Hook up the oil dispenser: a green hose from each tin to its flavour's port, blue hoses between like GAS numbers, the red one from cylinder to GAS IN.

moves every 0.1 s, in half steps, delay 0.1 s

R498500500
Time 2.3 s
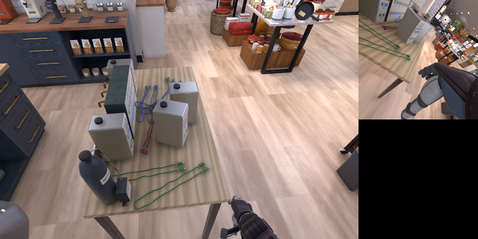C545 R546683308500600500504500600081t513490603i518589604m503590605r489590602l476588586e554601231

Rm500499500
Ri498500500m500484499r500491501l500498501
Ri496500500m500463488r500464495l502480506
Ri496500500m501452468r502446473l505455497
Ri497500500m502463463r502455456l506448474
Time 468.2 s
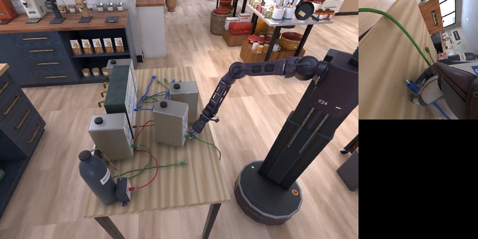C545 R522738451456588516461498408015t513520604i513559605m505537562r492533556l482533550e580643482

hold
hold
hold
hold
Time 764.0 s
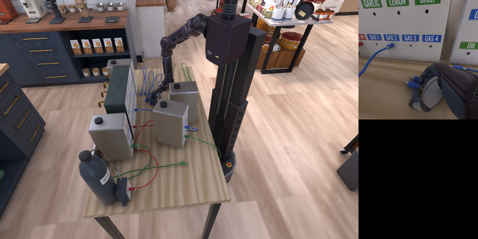C545 R453740529494575434400496504012t514522590i515556591m505536562r492534556l482533550e480647576

R494506499
R500506498i498503502
R504506497
Ri498504502
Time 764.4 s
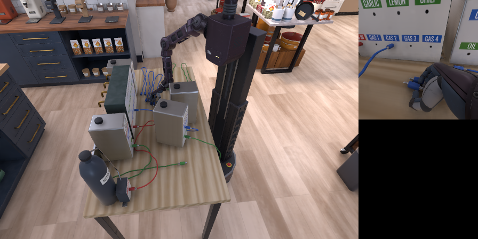C545 R452740529494575434400496504012t514522590i514556591m505536562r492534556l482533550e480647576

hold
hold
Ri498504502
Rt500504501i500496501
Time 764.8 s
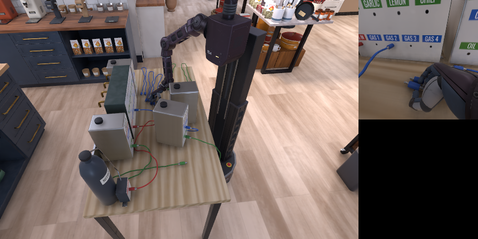C545 R453740529494575434400496504012t514522590i514556591m505536562r492534556l482533550e480647576

hold
Rt501504500i501495500
Rt501503499i501495500
R504506497
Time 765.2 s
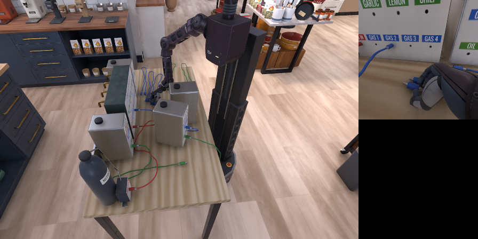C545 R452740529494575434400496504006t514526591i515552592m505536562r492534556l482533550e480647576

Rt500498500i499500500
Rt500502499i500496498m500500499r500500499l500500499
Rm500500498r500500498l500500498
Rt500504498
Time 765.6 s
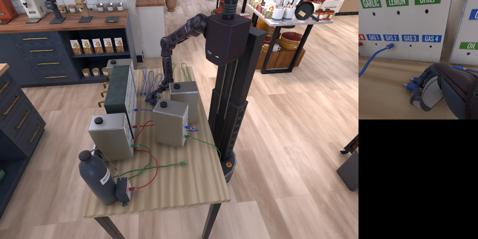C545 R452740529494575434400496504004t515527590i516549590m505536562r492534555l482533550e480647576

Rt500503499m500500498r500500498l501500498
R504502497i500498500r500501498
R502496498
R502482498t500503499i500498500
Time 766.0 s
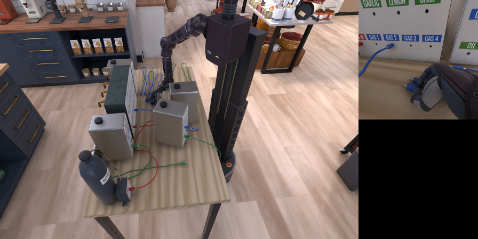C545 R453740529495575434400497504002t515528590i516547590m505536560r492534553l482533548e480647576

R502462498t500503499i500497500
R502448498t500503500i500497500
R502448498t500503502i500498502m500500503r500499503l500500503
R502462498i500498502
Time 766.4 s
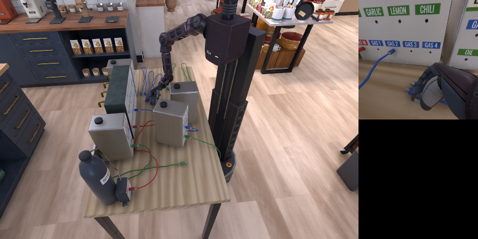C545 R453733529495575435400497504000t515531589i516544590m505536559r492534552l483533547e479641580

R502482498t500503501i500498501
Rt499504500
Rt500503498i501496498
Rt501508495i502491494m500500498r500500498l500500498
R500500502t501506496i501493495
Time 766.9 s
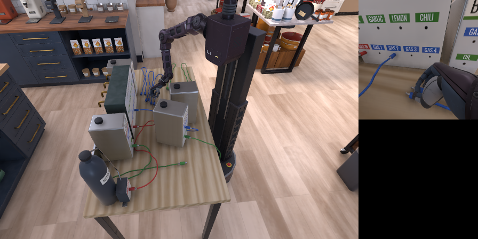C545 R453729529495575434400497504000t514534591i516544592m505536562r492533555l482533550e478637582

R500506510502500500500t501501498i500499498l500500499
R500514522506500501500t500495500i499506500m500500501r500500501l500500501
R499522535508500500500t500491501i497511501m500500502
R498526545508500500500i498510501
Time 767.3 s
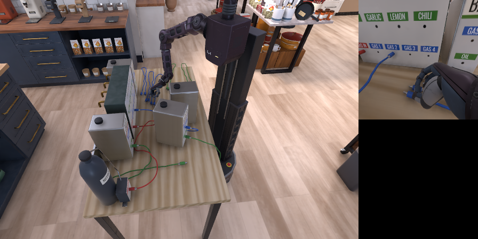C545 R453731531495576436400497504000t515533589i517544591m505536560r492533553l482533549e478638583

R499528549508502498500r499500501
R500530543508502498500i499503500
R499530529506500499500t500499500i499501500
R499530516504500501500
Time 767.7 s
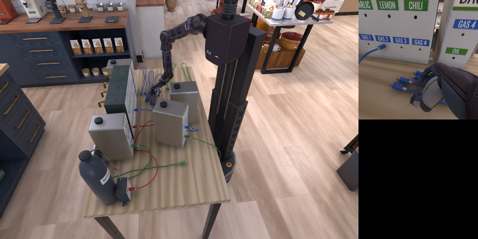C545 R452736541495580440400497505007t515526591i515554592m505536562r491533555l482533550e480640583

R499528506
R500524500
R502518498
R502512498502500500500
